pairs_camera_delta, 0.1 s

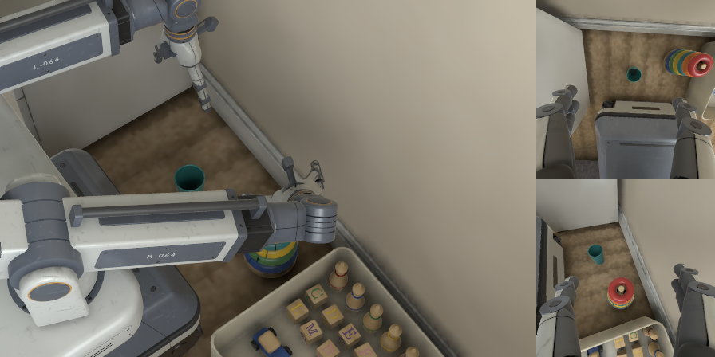R 27 11 1710, -22 -23 95, 93 -35 13, 126, tips 0 -75 146, 12 74 147, -12 74 147. L -166 -196 1758, -4 50 87, 60 71 -38, 126, tips 0 75 145, 12 -74 147, -12 -74 147. Camera 1841, 4 -50 -87

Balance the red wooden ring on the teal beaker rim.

R: position x=-1 y=-5 z=+5 rotation rx=+1.4 ry=+0.6 rz=+8.3 | L: position x=+0 y=+0 z=+0
